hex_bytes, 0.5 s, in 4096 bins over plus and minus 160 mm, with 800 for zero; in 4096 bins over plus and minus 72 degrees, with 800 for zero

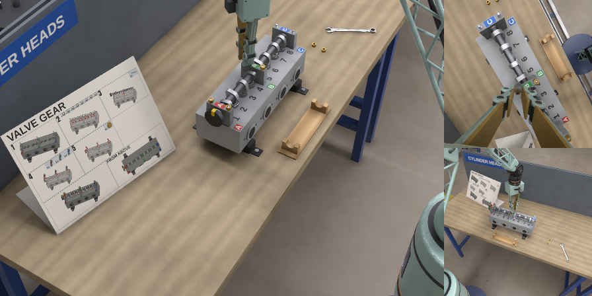R 67 1237 1480, 0 100 0, 36 0 -93, 20. Camera 1438, 0 74 67, 100 0 0

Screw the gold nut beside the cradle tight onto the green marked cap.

80080080280380131FE32
